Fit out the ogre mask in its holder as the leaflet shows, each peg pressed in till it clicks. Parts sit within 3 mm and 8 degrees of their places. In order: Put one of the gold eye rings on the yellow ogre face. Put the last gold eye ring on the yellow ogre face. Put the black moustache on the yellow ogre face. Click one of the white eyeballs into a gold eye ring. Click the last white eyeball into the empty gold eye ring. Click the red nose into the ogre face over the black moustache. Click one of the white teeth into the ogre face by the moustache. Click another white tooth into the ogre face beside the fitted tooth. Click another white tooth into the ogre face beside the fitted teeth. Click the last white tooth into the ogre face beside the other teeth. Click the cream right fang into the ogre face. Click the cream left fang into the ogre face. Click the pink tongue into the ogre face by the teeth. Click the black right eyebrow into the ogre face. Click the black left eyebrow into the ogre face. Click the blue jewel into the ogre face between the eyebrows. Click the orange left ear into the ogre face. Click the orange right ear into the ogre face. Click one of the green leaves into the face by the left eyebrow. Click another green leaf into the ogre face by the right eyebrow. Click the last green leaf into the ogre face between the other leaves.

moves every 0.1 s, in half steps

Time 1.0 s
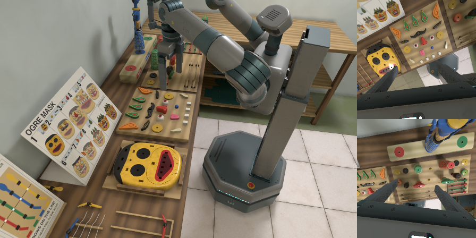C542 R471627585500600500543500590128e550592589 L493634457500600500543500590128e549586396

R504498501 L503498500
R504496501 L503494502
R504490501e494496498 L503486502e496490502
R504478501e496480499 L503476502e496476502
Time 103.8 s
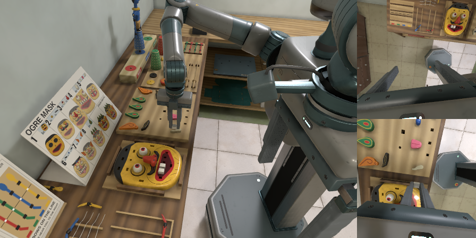C542 R496674427500600501599500485021e498581507 L540582299500600500489500599128e620534277

R460500375e468510381
R462504379e474514384
R466518387e479524390
R469534403e483534404
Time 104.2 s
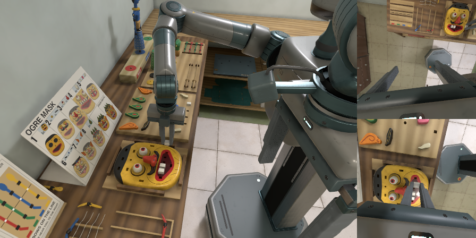C542 R489675405501600501599500485021e493583486 L540582299500600500489500599128e620534277

R481550437e487542435
R489558471e491540465
R496552495
R500538503
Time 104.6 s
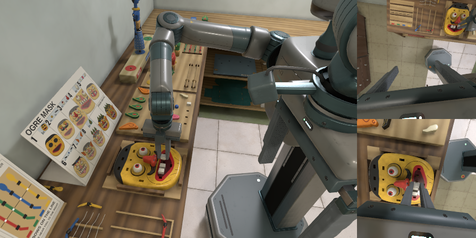C542 R487685397500600501599500485021e491589477 L540582299500600500489500599128e620534277

hold
hold
hold
R503500502
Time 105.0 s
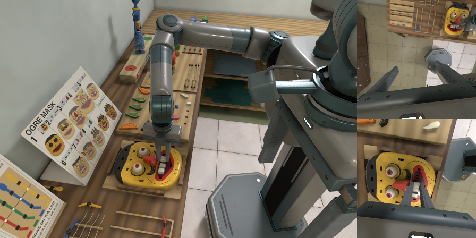C542 R487687397500600500599500485021e491591477 L540582299500600500489500599128e620534277

R502500504
hold
hold
R502498504
hold
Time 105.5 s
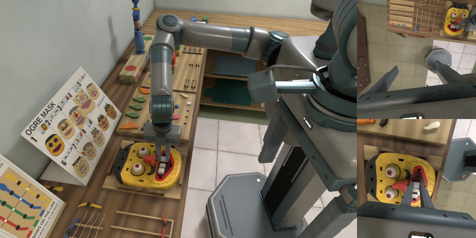C542 R487687397500600501599500485021e491591477 L540582299500600500489500599128e620534277

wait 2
R502500504
R502504504
R503508502
R502510501
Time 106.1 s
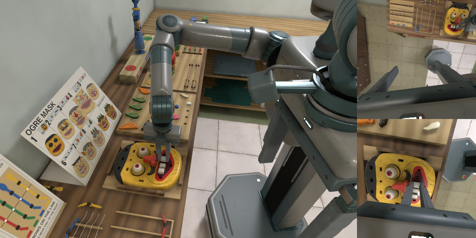C542 R487688398500600501599500485021e491591477 L540582299500600500489500599128e620534277

R502508501
hold
hold
hold
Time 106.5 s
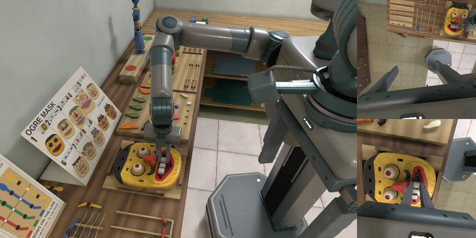C542 R487689397500600500599500485021e491592477 L540582299500600500489500599128e620534277

hold
R500502503
R500504503
R500506503
R503504502500500500510
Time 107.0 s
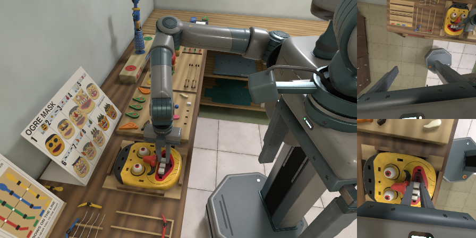C542 R487690397500600500599500485021e491593477 L540582299500600500489500599128e620534277

R503502502500500500505
hold
hold
hold
R502492501
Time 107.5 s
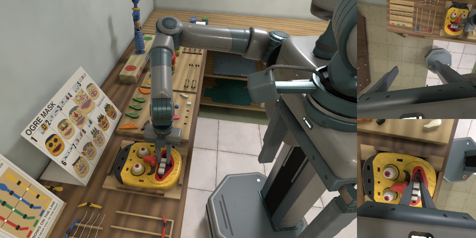C542 R487691397500600500599500485026e491593477 L540582299500600500489500599128e620534277

R502484501
R500482503
R500484503
hold
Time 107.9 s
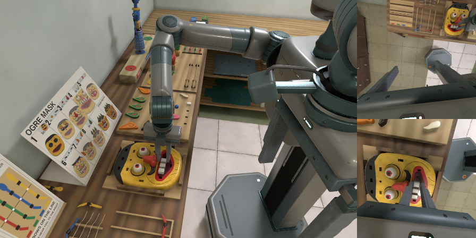C542 R487688397500600500599500485026e491592477 L540582299500600500489500599128e620534277

R502496504
hold
R503500502500500500481
hold
hold
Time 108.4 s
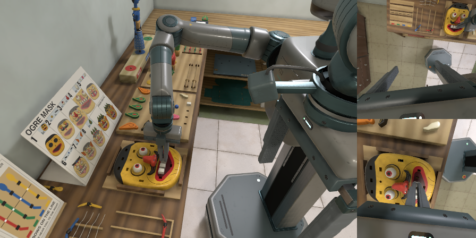C542 R487688398500600500599500485004e491592477 L540582299500600500489500599128e620534277

hold
R500502503
R500506503
R502516504
R504530505
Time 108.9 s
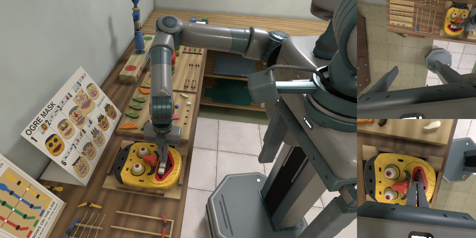C542 R487689398500600500599500485004e491592477 L540582299500600500489500599128e620534277

R505536506
hold
hold
hold
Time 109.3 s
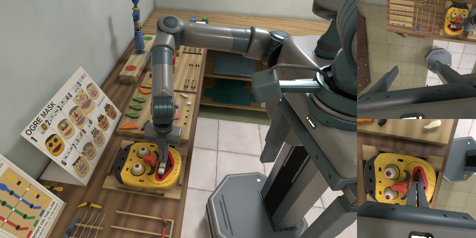C542 R487689398499600500599501485004e491593478 L541582300500600500489500599128e620534277

hold
hold
R504502511
R507474518
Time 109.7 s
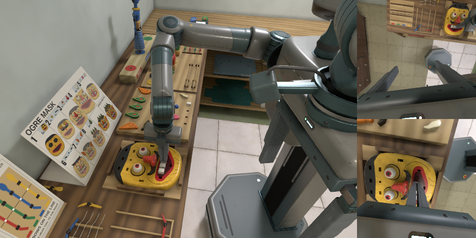C542 R487689398499600500599501485004e491593478 L540582299500600500489500599128e620534277

R513454538
R520438559500500500505
R531446587e516454581
R536462607500500500506
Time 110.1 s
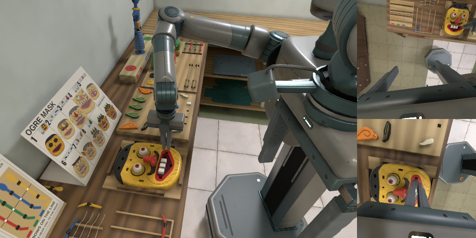C542 R489681406499600500599501485007e492587487 L540582300500600500489500599128e620534277

R538478618
R537490622501500498506
R537496625
R540498625501500498507e542498619
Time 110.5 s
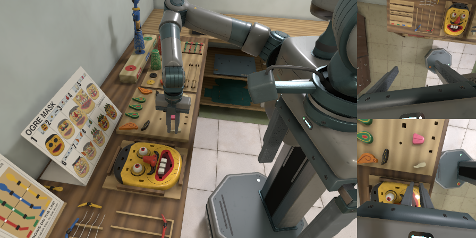C542 R496679430499600500599501485026e497584508 L540582299500600500489500599128e620534277

R542500626e549498619
R540500625500500500506e558500618
R540500625e565504619
R540500625
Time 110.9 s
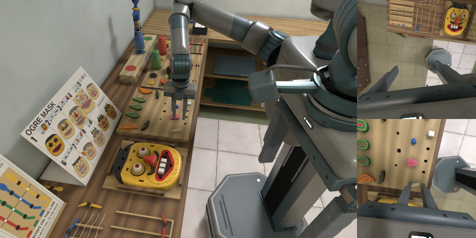C542 R502679451499600499599501485032e507583529 L540582300500600500489500599128e620534277

R540500625
R540502625
R540508622e598522609
R540516622e606528605
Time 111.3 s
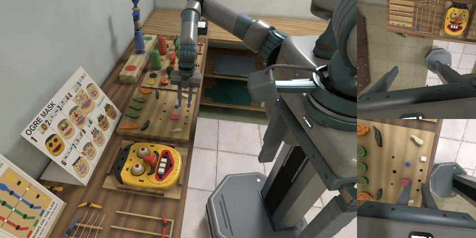C542 R509680473499600499599501485032e522587550 L540582300500600500489500599128e620534277

R536526614e605534594
R534536603
R529544583
R522546560
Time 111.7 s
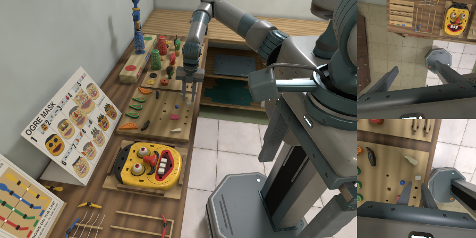C542 R514686490500600499599500485032e540594566 L540582300500600500489500599128e620534277

R513538535e531538522
R507528518e514530511
R502516507
hold
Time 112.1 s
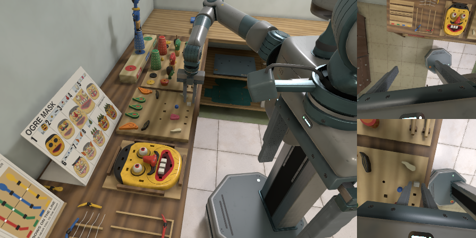C542 R515691493500600500599500485032e544599569 L540582300500600500489500599128e620534277

hold
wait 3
R501498498
R502498497
hold
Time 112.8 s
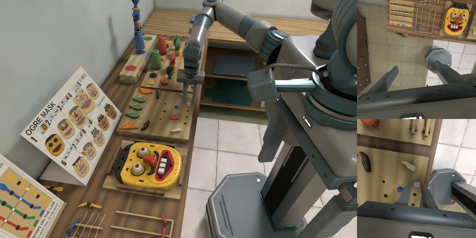C542 R515691493500600500599500485032e544599569 L540582300500600500489500599128e620534277

hold
hold
R502506501
R502514501500498500494
R500518500
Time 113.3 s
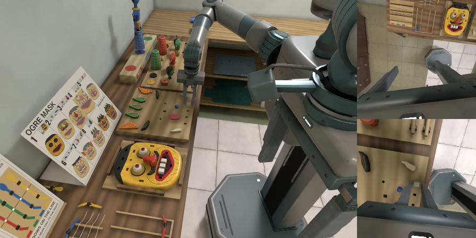C542 R515692493500600500599500486026e544600569 L540582300500600500489500599128e620534277

R501516498
hold
hold
hold
R502498501500500500495
